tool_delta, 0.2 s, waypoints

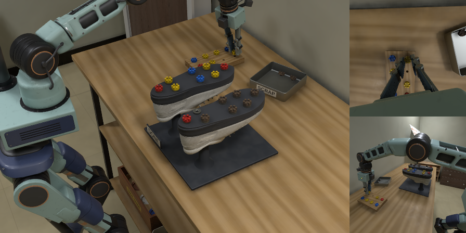R 173 983 1660, 14 98 14, 68 1 -73, 22. Base. Camera 1044, -3 62 79, 100 6 0

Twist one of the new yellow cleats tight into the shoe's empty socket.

R483514462501500497478 B500500500
